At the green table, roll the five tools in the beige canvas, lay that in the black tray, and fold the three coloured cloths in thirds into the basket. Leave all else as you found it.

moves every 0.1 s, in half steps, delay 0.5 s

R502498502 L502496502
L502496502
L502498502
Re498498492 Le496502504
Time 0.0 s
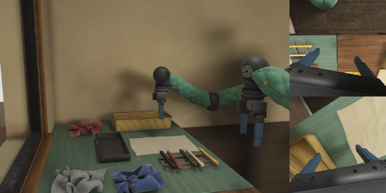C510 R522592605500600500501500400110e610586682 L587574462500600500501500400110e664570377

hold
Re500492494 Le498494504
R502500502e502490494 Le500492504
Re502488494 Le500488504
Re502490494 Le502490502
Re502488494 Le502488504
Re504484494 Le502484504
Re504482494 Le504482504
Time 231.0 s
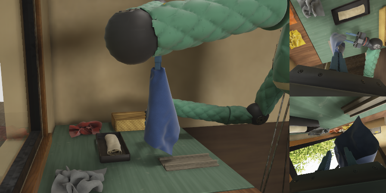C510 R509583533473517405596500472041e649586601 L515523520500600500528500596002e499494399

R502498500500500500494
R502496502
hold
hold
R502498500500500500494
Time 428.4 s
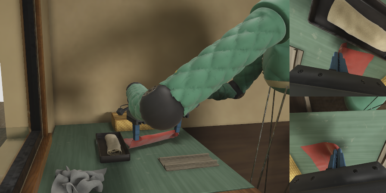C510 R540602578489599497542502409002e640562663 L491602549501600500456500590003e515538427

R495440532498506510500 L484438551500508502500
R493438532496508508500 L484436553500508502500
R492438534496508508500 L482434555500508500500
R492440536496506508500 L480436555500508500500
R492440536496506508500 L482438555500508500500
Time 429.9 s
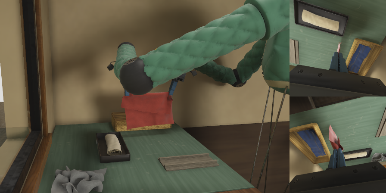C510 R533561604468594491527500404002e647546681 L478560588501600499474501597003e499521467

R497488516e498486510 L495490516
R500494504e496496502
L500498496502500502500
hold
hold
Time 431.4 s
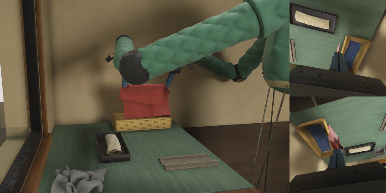C510 R530554615465593491524500403002e650540685 L475553601501600500476501597003e498517478

hold
hold
hold
hold
hold
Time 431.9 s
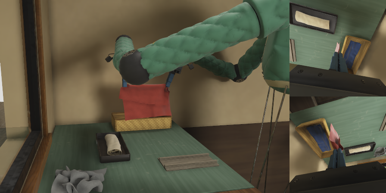C510 R530554615465593491524500403002e650540685 L475553601501600500476501597003e498517478

hold
hold
hold
hold
hold
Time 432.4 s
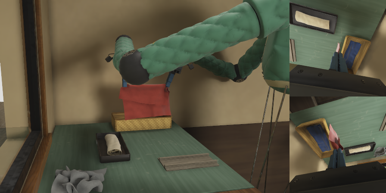C510 R530554615465593491524500403002e650540685 L475553601501600500476501597003e498517478

hold
hold
hold
hold
hold
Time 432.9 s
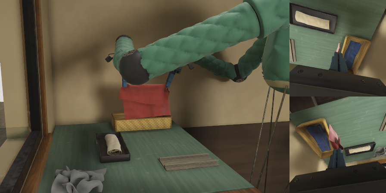C510 R530554615465593491524500403002e650540685 L475553601501600500476501597003e498517478

hold
hold
hold
hold
hold
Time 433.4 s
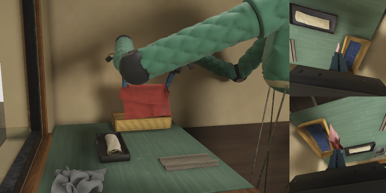C510 R530554615465593491524500403002e650540685 L475553601501600500476501597003e498517478

hold
Re497522484
Re498546466
Re498558456
Re496560452
Re494552456
hold
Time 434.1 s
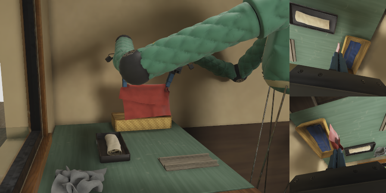C510 R530554615465593491524500403002e650542684 L475553601501600500476501597003e498517478

hold
hold
hold
R497500512 L494494510
R491500526 L489492527
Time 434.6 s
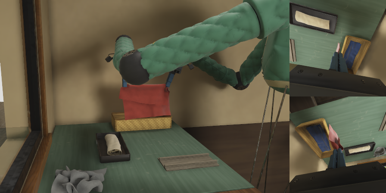C510 R530554615465593491525500403002e650554675 L475553601501600500476501597003e498517478

R488500537 L488492537
R490500537 L488496535
R489500533 L487496533
R489500531 L489496531
R489502533 L489496531
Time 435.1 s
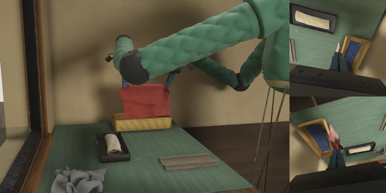C510 R529554617465593491524500403002e651553676 L474552603501600500476501597003e498516481

R490504535502500498500 L489498533
R490506535 L488502535
R489510533 L489506533
R493512526500500498500 L493508524
R497514518 L497506518
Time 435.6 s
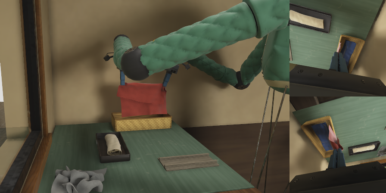C510 R526555626465593491524500403002e652550678 L471552612501600499476501597003e498514491

R498514508502500498500 L496508508
R500516502502500496500 L498512502
R502518498 L500516498
R502522498502500496500 L502518498
R502524500e493514488 L502522498500500502500
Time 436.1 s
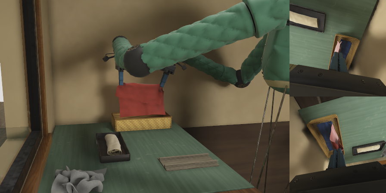C510 R523557635466594491525500403002e653548680 L468554621501600499476501597003e500512499

R502526500502500496500 L500524498
R502528498 L500526498
R502524498502502496500 L500524498
R502516498 L502516498
R502504498500500498500 L502504496
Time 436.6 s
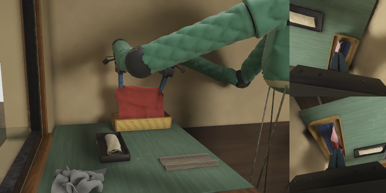C510 R523563636469595492525500403002e653550679 L468558622501600500476501597003e501515500

R502498496
hold
hold
hold
hold
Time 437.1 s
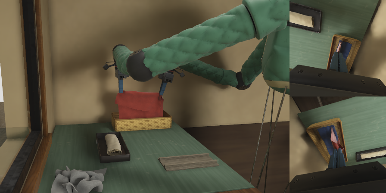C510 R523569636472596493524500403002e654551678 L467565622500600499476500597003e502517500

hold
R502498496 L502498492
R502498494 L503498486
R502498494 L505500484502500500500
R502500496 L503500488
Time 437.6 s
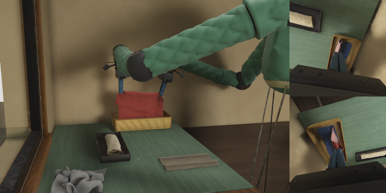C510 R523569636472596493524500403002e653551678 L468565622500600499476500597003e502517500

R502502498502500502500 L502502494502500500500
R500506500504500502500 L500504500504500500500
R500508502506502502500 L500508502504500502500
R500510504506502502500 L498510504506500502500
R500508508506500500500 L498508508506500502500
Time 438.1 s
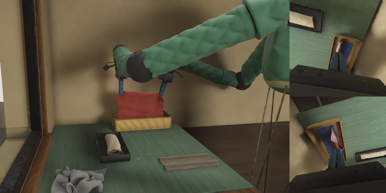C510 R523570635472596493524500403002e653552677 L468565620500600500476500597003e502518497

R499506514506500500500 L497506512506500502500
R495504518506502500500 L495504520506500502500
R495504522506502500500 L495506524506500502500
R495504524508502500500 L495506528508500502500
R495504526508502500500 L495506528508500502500
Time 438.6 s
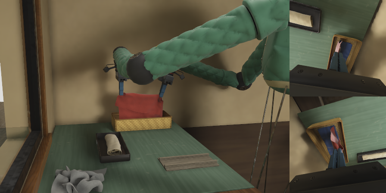C510 R523572636471596496524504403002e654552677 L468568621499600504476496597003e503520497

R495508524508500500500 L493508526508500504500e510496534
R495510524508500502500 L493512526508500504500
R495512522508502502500 L493516526508500502500
R497516522508502500500 L495520526508500502500
R495518522510502500500 L495522526508500504500
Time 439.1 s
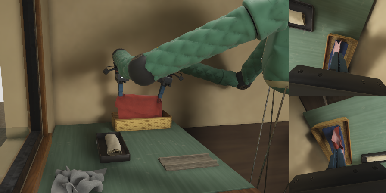C510 R521575642471596502523509403002e654550679 L466570628498600509476491597003e504521502

R495518522510502500500 L495524524508500504500
R497518518508500500500 L495522522508500502500
R497518516506500500500 L495520522508500502500
R497516514506502500500 L495520520
R499516512506502500500 L497520518504500502500
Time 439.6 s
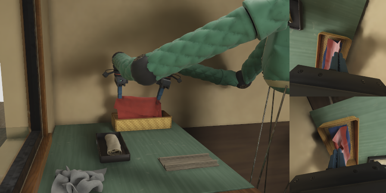C510 R519579649471595509522516404002e654549679 L464575635497599516476484596003e507522506

R499516512506500498500 L497518516506500502500
R499516512506500498500 L497518514
R496514510 L497518514504500502500
R498516508504502500500 L499518514504500502500
R500518508504502498500 L499520512504500502500
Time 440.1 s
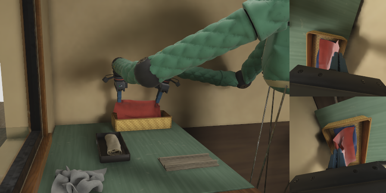C510 R518584654472595515521522405002e654550679 L463582642496598521476479595003e510524511

R500514506504500498500 L498516510
R500506502 L498508504
hold
R502496498
hold
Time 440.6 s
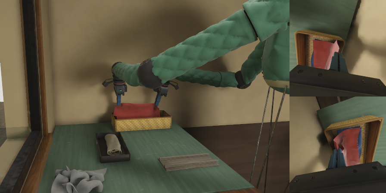C510 R517590658473594519521525405002e654550679 L462588647495597524477475594003e512526515

hold
hold
L500496496
R500496496 L500496494
hold
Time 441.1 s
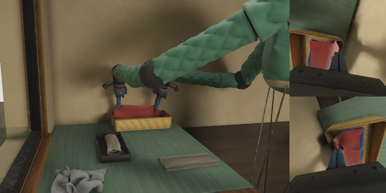C510 R517592659474594520521526406002e654550678 L461590648494597525477475594003e513526517

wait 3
R505478486496500502500 L505474484498500500500
R507458476492500504500 L509452470494500500500
R509446470490500504500 L508438462492500498500
R511448467490498502500 L510440463492500496500
R509448468490498504500 L510442463492500496500
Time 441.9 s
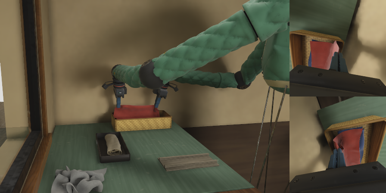C510 R517592658474594520521526406002e653550678 L461590647494597525477475594003e513526516

R509448468488498505500 L512442463490500498500
R511448467488498503500 L510442463488500499500e484470499
R511446469488498503500 L510442463488500497500e484468501
R509444468488498501500 L510440463488500497500
R508446466486498501500 L510440461488500497500
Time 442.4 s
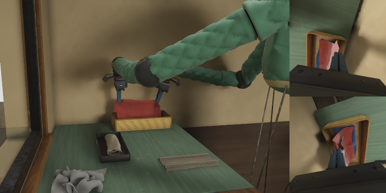C510 R519580652470595512521519404002e655549679 L463577639496598519476481595003e508523509

R510448463488498501500 L512444459488500497500
R514452461490498502500 L514448457490500496500
R516456457492498502500 L516454453492500498500
R518460453492500500500 L518458449492500498500
R520466447494500500500 L520466447494500498500
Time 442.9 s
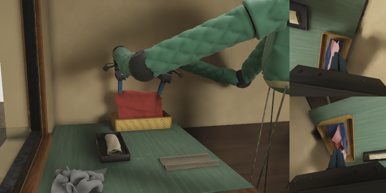C510 R521567644468595501522508403002e654549680 L466563631497600509476491597003e503516504

R524476445496500500500 L521474443496500498500
R527490441 L525490441
R529502437 L527500437
R527512441500500498500 L527512441
R524520449500498496500 L526520447
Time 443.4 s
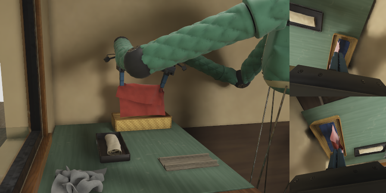C510 R525556633467594493523501403002e652549679 L470552619499600502476498597003e499513495

R518532465500500494500 L518530461
R513540479502500494500 L513538475
R509550488502500494500 L509550486
R508554490502500494500 L507552488
R507554488502500494500 L507554486
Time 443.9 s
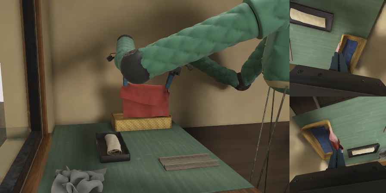C510 R531558618468594493524500403002e653554676 L476554605499600501476499597003e498518481

R505548486502500494500 L507550482
R507538480502500496500 L507540476
R507528474502500496500 L507532470
R511524467 L510528465
R510522463500500496500 L510524461
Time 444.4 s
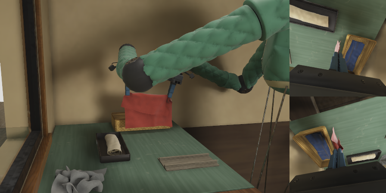C510 R534571615473596494524500403002e655557673 L479567601500600501476499597003e501524476

R512522463 L512524457
R510522461502500496500 L512526457
R512526459 L512530455e507510468
R510528458502500496500 L510532456
R510532458502500496500 L510536454
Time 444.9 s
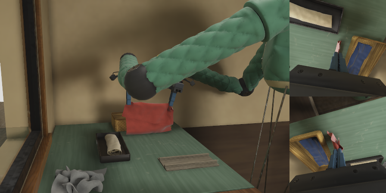C510 R535580608477597494524500403002e655561669 L481576593500600501476499597003e503529468

R512532455502500496500 L512538453
R512532455500500496500 L512538453
R512532457500500494500 L512538453
R510532458502500494500 L512536455
R512532459502500496500 L512538455
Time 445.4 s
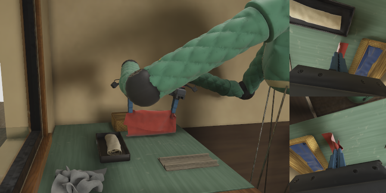C510 R538588598480598496524500403002e653566663 L483585582500600501476499597003e505532457

R510530461500500496500 L512536457
R510532461500500494500 L510534460498500500500
R510530463498500494500 L510532461496500498500
R512530463496500494500 L510532461494500498500
R512530463494500494500 L510532461492500498500
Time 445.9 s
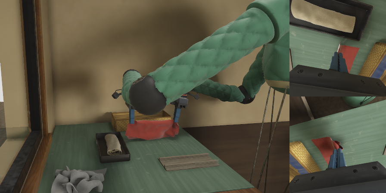C510 R541597587484599497524500403002e652571656 L486595571500600501476499597003e509536446

R510528465494500494500 L510532463492500498500
R510528465492498494500 L510532463490500498500
R511528467492498492500 L510530465490500498500
R511528467490500492500 L510530465490500498500
R509526470490500494500 L509528468490500498500
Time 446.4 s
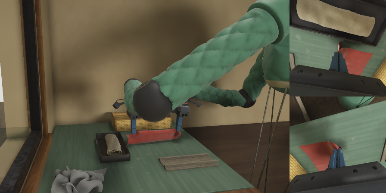C510 R543606578490599494524497403002e651575650 L489605560501600497476503597003e512538438

R505516482494500496500 L505516480492500498500
hold
hold
hold
hold
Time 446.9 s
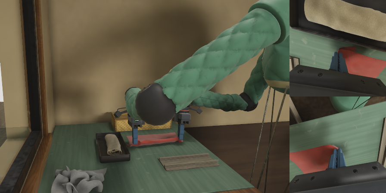C510 R545614569496599486524488404002e652579644 L491613551503599489476511596003e513539435

hold
R504498502 L504496502
L504498504
hold
R502498502
hold
R502498500500500500515 L502496500500500500514
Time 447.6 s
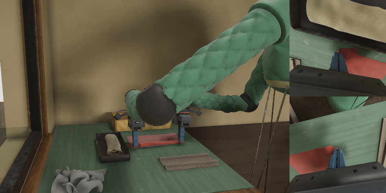C510 R545614568497599485524487404002e652579644 L491614551503599487476513596003e513539435

R502498500500500500513 L502496500500500500512
hold
hold
R502496500
hold
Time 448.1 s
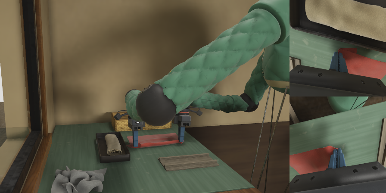C510 R545615569497599485524487404002e652579644 L491614551503599487476513596003e513540436

R502496500500500500509 L502496500500500500509
hold
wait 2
R502494500500500500503 L502494500500500502504
R502482500502500502500 L502482500502500502500
R502470502506500502503 L502468500506500502500
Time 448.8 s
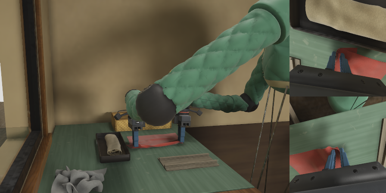C510 R545614569497599485524486404015e652579644 L491614551503599487476513596024e513540436

R502460502508500504500 L500460502508500502500
R500460504510498504503 L500460504510500502505
R499470514510498502500 L499468516510500502500
R497480530510500500503 L493478530508500502503
R496488550508502500500 L490486552508500502500
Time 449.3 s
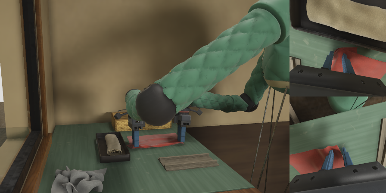C510 R545612569496599486524488404030e651579644 L491612551503599488476512596028e513539434

R495490562508500498500 L487490567506500504500
R495492570506500498500 L487492575506500502500
R493494568504500498500 L487494573504500502500
R493502564504500496500 L487500567
R493506560 L489506565
